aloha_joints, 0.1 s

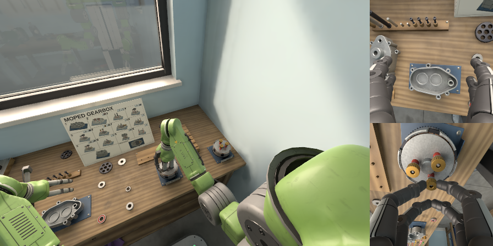R joints -8 -16 64 63 140 147 -57, 461 -65 106, -7 30 -95, -98 -22 0, 13, tips 18 -14 146, 18 15 146, -18 5 143, -18 -6 143. L joints 26 -28 80 64 146 112 -152, 511 393 166, 40 15 -91, 3 -99 -15, 126, tips 18 74 147, 18 -74 147, -18 -74 147, -18 74 147. Torso joints 785. Base. Camera 106 -33 774, 64 -28 -72, -41 -91 0
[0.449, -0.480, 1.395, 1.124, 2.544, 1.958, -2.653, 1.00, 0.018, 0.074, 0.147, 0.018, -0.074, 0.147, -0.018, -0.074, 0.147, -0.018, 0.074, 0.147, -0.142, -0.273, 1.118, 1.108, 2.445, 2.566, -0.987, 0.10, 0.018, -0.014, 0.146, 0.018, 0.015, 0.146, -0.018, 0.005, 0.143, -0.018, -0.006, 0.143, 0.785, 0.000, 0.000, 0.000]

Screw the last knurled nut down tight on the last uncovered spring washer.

[0.449, -0.478, 1.394, 1.123, 2.544, 1.957, -2.652, 1.00, 0.018, 0.074, 0.147, 0.018, -0.074, 0.147, -0.018, -0.074, 0.147, -0.018, 0.074, 0.147, -0.155, -0.293, 0.934, 1.405, 2.527, 2.411, -0.339, 0.00, 0.018, -0.003, 0.141, 0.018, -0.003, 0.139, -0.018, -0.002, 0.140, -0.018, 0.001, 0.140, 0.785, 0.000, 0.000, 0.000]
